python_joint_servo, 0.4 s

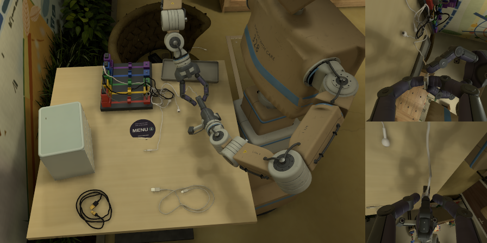R joints 95 23 -93 101 -53 20 -2, 346 0 117, -20 59 -78, -97 -1 24, 23, tips 0 -20 146, 0 20 146. L joints 85 39 -120 108 7 19 -98, 343 4 104, -6 -95 -29, 27 -30 91, 2, tips 0 10 130, 0 -9 131. Torso joints 398. Base. Camera 686 729 1124, -20 -53 -82, -94 34 1
right.servo_j([1.656, 0.394, -1.618, 1.756, -0.924, 0.343, -0.027])
right.gripper.move(0.023)
right.move_thumb(0.000, -0.020, 0.146)
right.move_index(0.000, 0.020, 0.146)
left.servo_j([1.487, 0.681, -2.099, 1.891, 0.120, 0.340, -1.715])
left.gripper.move(0.002)
left.move_thumb(0.000, 0.010, 0.130)
left.move_index(0.000, -0.009, 0.131)
torso.move(0.398)
base.move(0.000, 0.000, 0.000)

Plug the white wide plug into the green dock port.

right.servo_j([1.630, 0.395, -1.625, 1.752, -0.907, 0.331, -0.042])
right.move_index(0.000, 0.019, 0.147)
left.servo_j([1.488, 0.681, -2.102, 1.892, 0.123, 0.340, -1.746])
left.gripper.move(0.000)
left.move_thumb(0.000, -0.011, 0.112)
left.move_index(0.000, 0.024, 0.098)
